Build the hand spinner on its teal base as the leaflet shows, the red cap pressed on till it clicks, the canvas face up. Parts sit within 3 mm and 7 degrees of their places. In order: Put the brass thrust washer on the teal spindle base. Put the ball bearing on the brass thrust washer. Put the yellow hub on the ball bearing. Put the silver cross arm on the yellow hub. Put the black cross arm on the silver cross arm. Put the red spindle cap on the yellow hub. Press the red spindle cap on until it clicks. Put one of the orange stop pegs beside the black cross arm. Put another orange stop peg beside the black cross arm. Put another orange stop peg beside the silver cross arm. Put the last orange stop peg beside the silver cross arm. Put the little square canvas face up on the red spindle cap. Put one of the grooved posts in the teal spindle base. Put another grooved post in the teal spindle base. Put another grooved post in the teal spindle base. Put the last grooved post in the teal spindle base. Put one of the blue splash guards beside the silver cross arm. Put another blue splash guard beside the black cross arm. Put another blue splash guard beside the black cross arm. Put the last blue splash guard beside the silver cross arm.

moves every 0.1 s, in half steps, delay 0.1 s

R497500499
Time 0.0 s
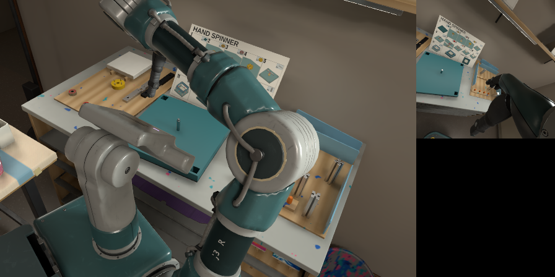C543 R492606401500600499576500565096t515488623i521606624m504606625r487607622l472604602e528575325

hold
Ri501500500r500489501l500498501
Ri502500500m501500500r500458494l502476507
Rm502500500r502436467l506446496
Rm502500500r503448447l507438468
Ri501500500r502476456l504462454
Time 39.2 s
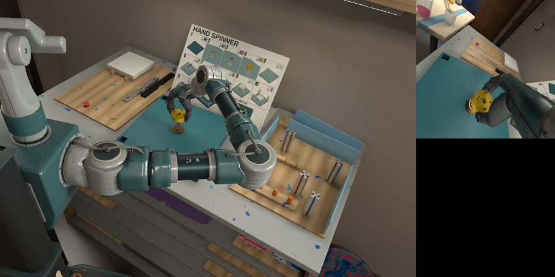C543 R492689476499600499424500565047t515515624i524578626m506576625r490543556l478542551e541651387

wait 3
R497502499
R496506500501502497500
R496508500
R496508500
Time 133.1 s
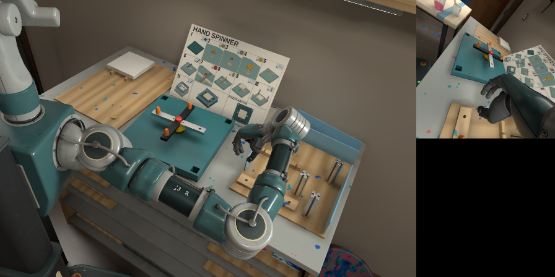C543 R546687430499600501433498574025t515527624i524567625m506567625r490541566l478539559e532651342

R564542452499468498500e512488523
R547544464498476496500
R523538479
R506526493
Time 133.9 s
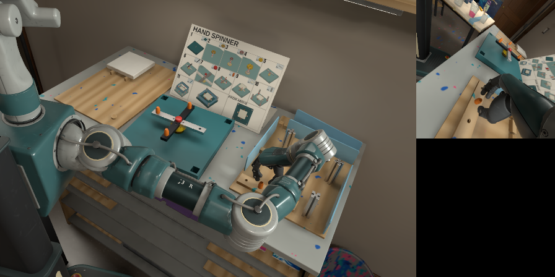C543 R563700418500600500415500552025t515527624i524567625m506567625r490541566l478539559e534649346

R491514504498500501500
R491524504
R494530501
R496526500
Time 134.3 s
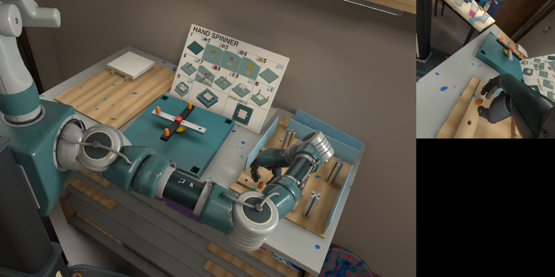C543 R562703419499600499415500552025t515527624i524567625m506567625r490541566l478539559e535649346

R497518499499502498500
R497510499
R497502499500500500500
R497498499
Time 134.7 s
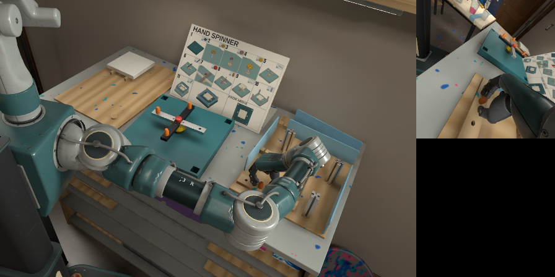C543 R562707419500600499415501553025t515527624i524567625m506567625r490541566l478539559e535649347

hold
Rt500502500i500497500m500497500
Rt500504500i500495500m500495500
Ri500495500m500495500
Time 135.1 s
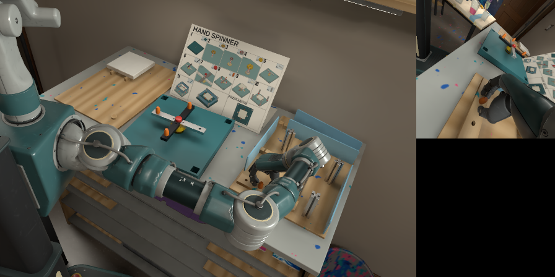C543 R562707419500600499415500552023t515528624i524566625m506565625r490541566l478539559e535649347

Rt500504500i500495500m500495500
Rt500503500i500495500m500495500
Rt500503500i500495500m500495500
Rt500503500i500494500m500495500
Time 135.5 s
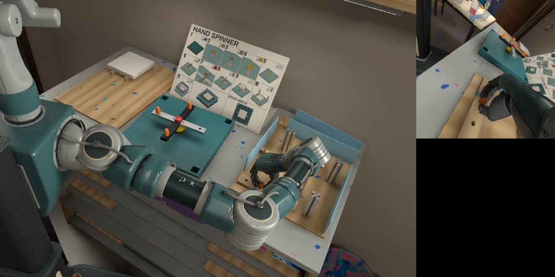C543 R562707419500600499415500552012t515532624i524560626m506559626r490541566l478539559e535649347

Rt500499500i500499500
Rt500503499i499498499m500498499
Rt501508497i498497498m500497497r500500498l501500498
R497498499t501510497i499496498m500497497r500500497
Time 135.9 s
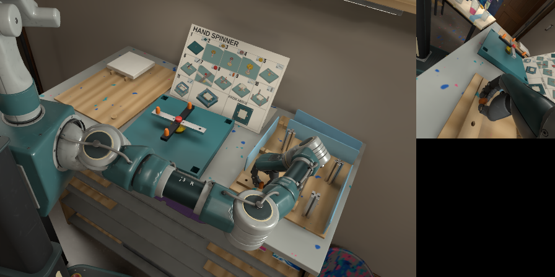C543 R562707419500600499415500552010t515532624i524558626m506557626r490541566l478539559e535649347

R497486499t500507498m500497498l501501497
R494470501r500500497
R481448513500492500500r500500497l501500498
R467432530500484500500t500507498l500500498
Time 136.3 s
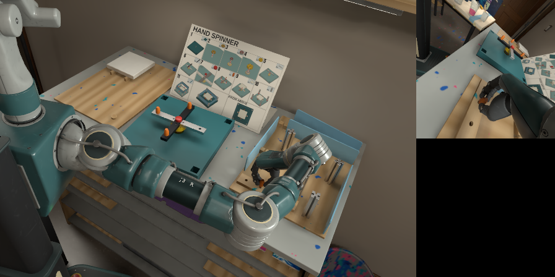C543 R561703419500600499415500552008t515534624i524558625m506557625r490541562l479540556e535649346

R447432549500474500500r500500497l500500498
R431440563500468500500l500500498
R424450571500464500500r500501497l500501498
R423456573500462500500t501508498l500501498
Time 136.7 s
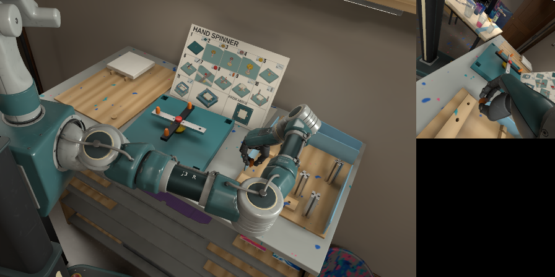C543 R550690430500600499406500534008t515534624i524558625m506557625r490540559l479540554e537644352

R423464573500460500500i499495499m500496499r500501498l500501498
R422470571502460499500t501509498r500501498
R422474571503462501500t501509497m500495498l500501499
R420478572501462502500t501510497i498493498m500494498r500501499
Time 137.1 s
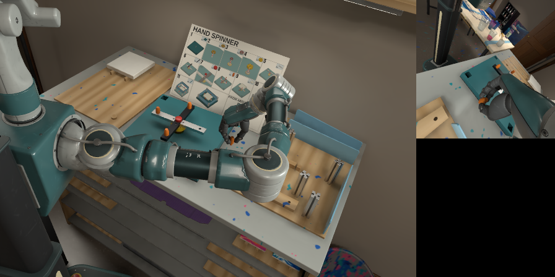C543 R534683445501600499400501506008t515534624i524558626m506557625r490542556l478541551e541635367

R420486572500462500500r499501499e496452596
R422496571500462500500
R430508564503464501500
R439524555501470502500
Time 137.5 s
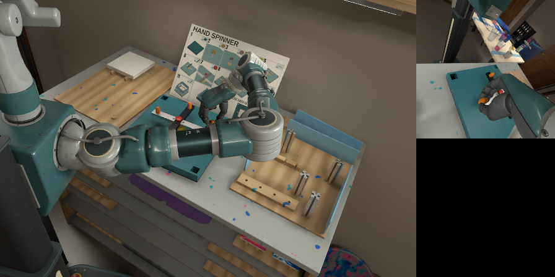C543 R520681459501600499402501482008t515534624i524557626m506556626r490543556l478542551e540626387

R462530534502482499500
R481528513502492499500
R495516498
R497504497
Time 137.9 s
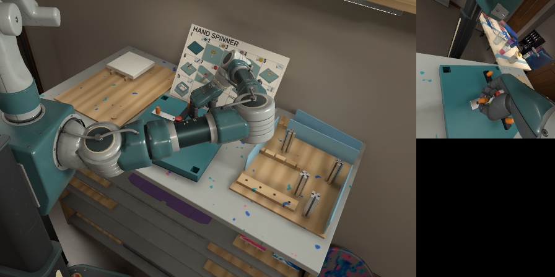C543 R512687467501600500406500467008t515534624i524557626m506556626r489543556l478542551e538624400

hold
hold
hold
R499500498
R497502499499500503500
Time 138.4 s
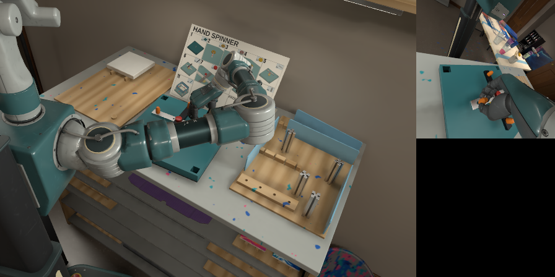C543 R512687467501600500406500467008t515534624i524557626m506556626r489543556l478542551e538625400

R497506499
R496508500499500503500
R496510500
R496510500498500501500
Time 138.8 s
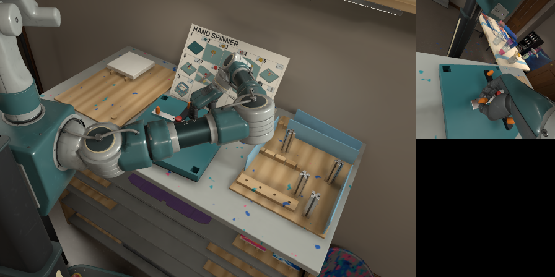C543 R512689467499600499406499467008t515534624i524557626m506556626r489543556l478542551e538625400

R497510497
R497510497
R498510496
R499508498
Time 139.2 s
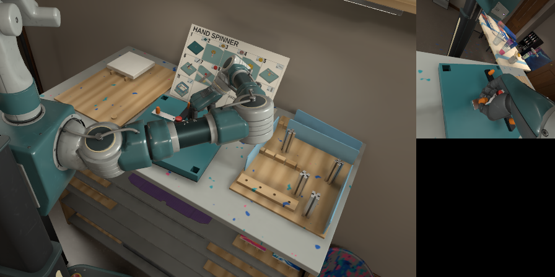C543 R511691467498600498406498467008t515534624i524557626m506556626r489543556l478542551e538626401

R497506499
hold
R497500499
hold
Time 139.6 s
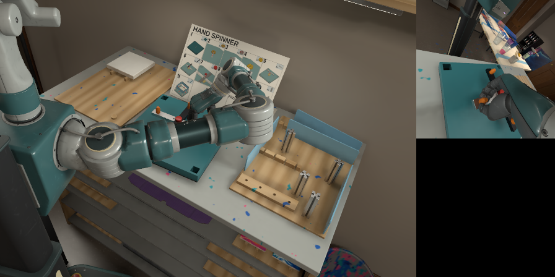C543 R511692467498600498406498467008t516534624i524557626m506556626r489543556l478542551e538627401

hold
Rt500507498i499495498m500496498
Rt500503499i500498499m500499499
Rt500499500i500501500m500501500
Rt500499500i500502500
Rt500498500i500502500m500502500
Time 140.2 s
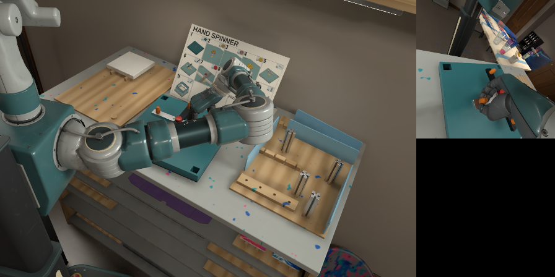C543 R511692467498600498406498467009t515533624i524558626m506557626r489543556l478542551e538627401

Rt500498500i500502500m500503500
Rt500494500i500507500m500508500r500499501l500499501
Rt500494500i500507500m500509500r500499502l500500503
Rt500497501m500506500r500500505l500499504
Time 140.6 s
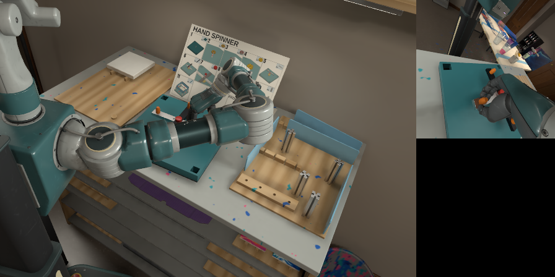C543 R511693467498600498406498467016t515530624i524562626m506561626r490542556l478542551e538627401

Rr500499504l501498506
Rr500499507
R497496497l501499502
R497494497r500499504l500500502
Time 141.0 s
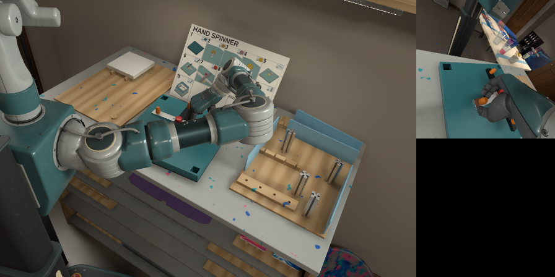C543 R511693467498600498406498467025t515527625i524567626m506567626r490541563l478540557e538627401

R497484499r500500502e498488501
R500472500
R503456503501498497500l501500501
R511446506502494495500
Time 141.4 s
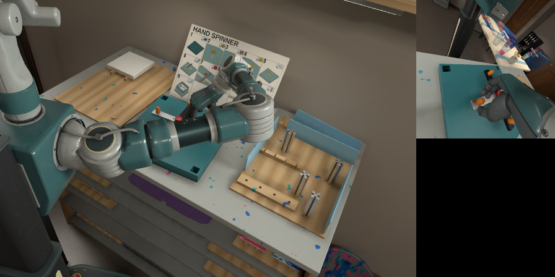C543 R512688467498600499406498467025t515527625i524567626m506567626r490540566l478540559e538625401

R531446517507488486500
R551452528510482478500
R561464534512480473500
R562476536512478473500e484476529
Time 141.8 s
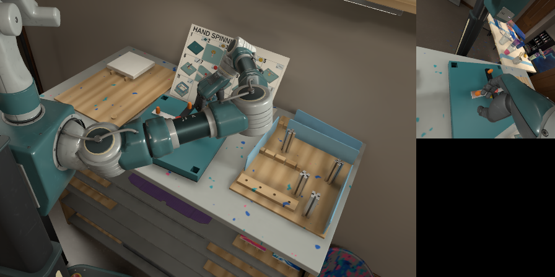C543 R520678472509599504410510458025t515527625i524567626m506567626r490541566l479540559e536621403

R558492532513480475500
R551502526512482477500
R536514517508488483500
R519520509505494491500
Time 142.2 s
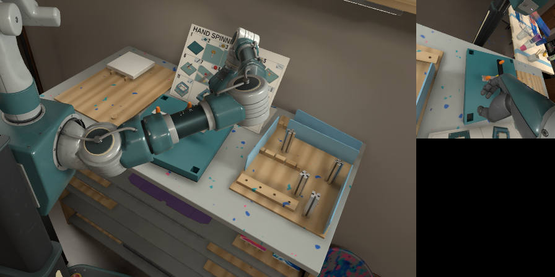C543 R532677479523596514418527449025t515527625i524567626m506567626r490541566l479540559e534618408

R505514502503498497500
hold
hold
hold
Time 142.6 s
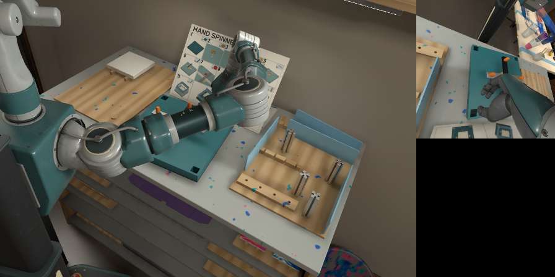C543 R535680480526595517421531447025t515527625i524567626m506567626r490541566l479540559e534619408

hold
B500501504
B500502517
B499504535
B499506552
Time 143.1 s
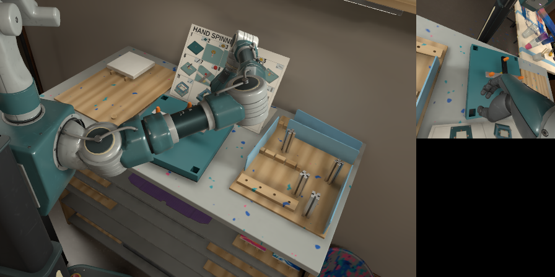C543 R533680482526595518422531446025t515527625i524567626m506567626r490541566l479540559e533619410

B498507562
B498508567
B498508566
B499507560
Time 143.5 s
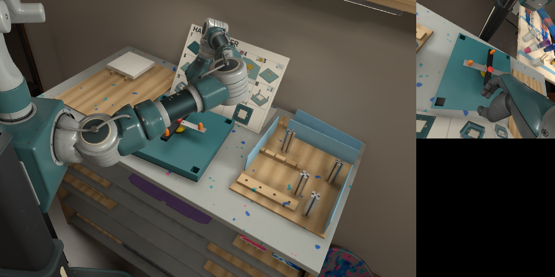C543 R509680501522595522432531434025t515527625i524567626m506567626r490541566l479540559e522619430

B499505548
B499503532
B500502514
B500501511
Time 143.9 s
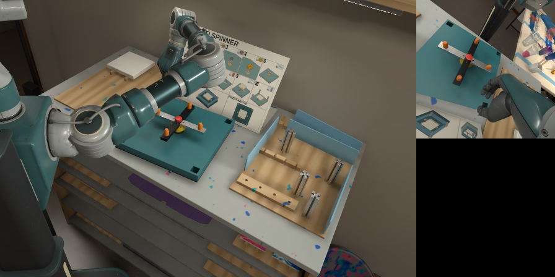C543 R487680513519595525443531424025t515527625i524567626m506567626r490541566l479540559e510619445

B501503523
B501505543
B501507558
B501508566
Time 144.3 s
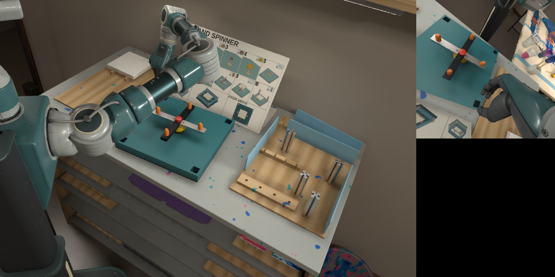C543 R480680517518595526446531422025t515527625i524567626m506567626r490541566l479540559e503619452

B501508568
B501507564
B500506556
B500505542
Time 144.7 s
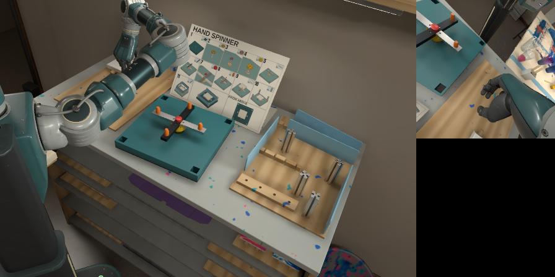C543 R447680528513595528462531413025t515527625i524567626m506567626r490541566l479540559e483619469

B500503524
hold
hold
hold
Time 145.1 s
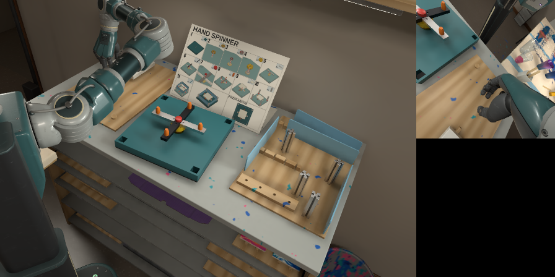C543 R428679531510595530472531409025t515527625i524567626m506567626r490541566l479540559e473619474

hold
hold
hold
hold
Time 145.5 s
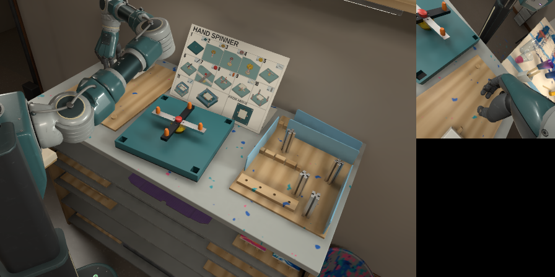C543 R429680531510595530471531409025t515527625i524567626m506567626r490541566l479540559e473619474

hold
R500490500502498499500t500496500i500503500m500503500
R503482507504496498500t500490500i500509500m500509500
R510486522510492498500t500488500i500512500m500512500
R517502538517488495500
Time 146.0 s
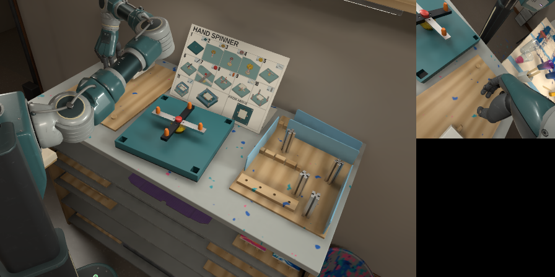C543 R429678532510595531473532409032t515524625i524570626m506570626r490541566l479540559e473618474

R523524553524484494500
R527544562528480494500
R530562563528480494500
R528572560527480497500e496522506
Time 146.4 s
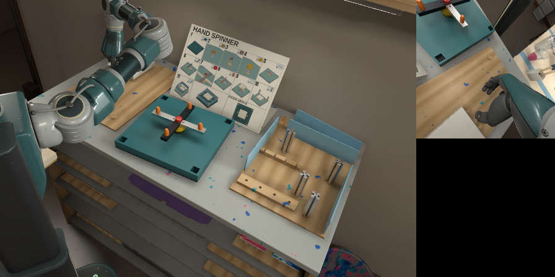C543 R434682544508588546484547413049t515515625i524579626m506579626r490541566l479540559e472620476

R522576549523484498500
R515572535517488499500
R509558516510494498500
R503536503
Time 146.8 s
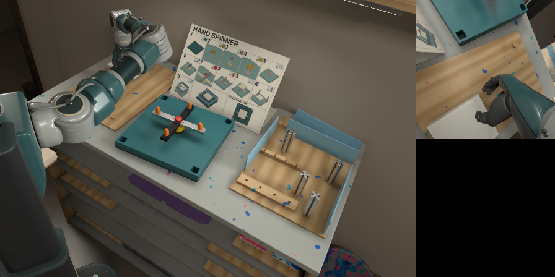C543 R438696554504581559494559419050t515515625i524579626m506579626r490541566l479540559e471625477

R498516496
hold
hold
hold
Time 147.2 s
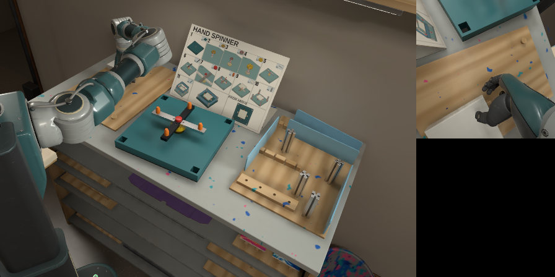C543 R439703556503579561496561421050t515515625i524579626m506579626r490541566l479540559e471627477

hold
hold
R500498496
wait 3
R498506501
R498516505
R497520512
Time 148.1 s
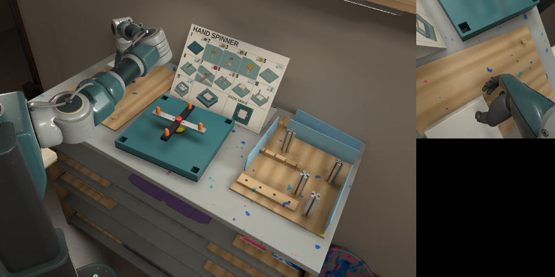C543 R439703556504579561495561421050t515515625i524579626m506579626r490541566l479540559e470628478

R496516517
R498508521
R501502522
R502500519504500500500
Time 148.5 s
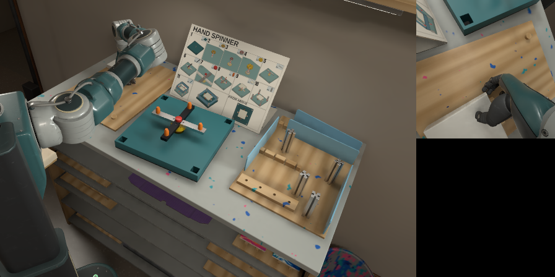C543 R438707560503579561496561421049t515515625i524578626m506579625r490541566l479540559e466630480

R501496513509500500500i500502500
R501492502519500498500m500501500
R501486493527502497500
R501484487534500498500
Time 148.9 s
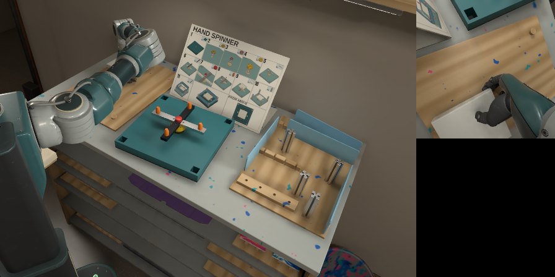C543 R439706563504575566496566425050t515515625i524579626m506579625r490541566l479540559e466630480

R499484487539500498500
R498486490540500498500i500499500
R497488493540500498500m500499500
R498492495536500497500
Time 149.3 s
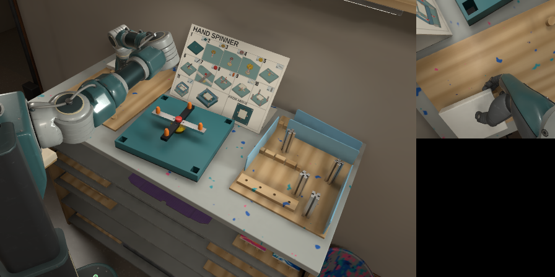C543 R439703562505555583497583445050t515515625i524580626m506580625r490541566l479540559e477628474

R498494496532500499500e529518481
R499494498526500500500
R500496496517500499500e512516493
R498496496
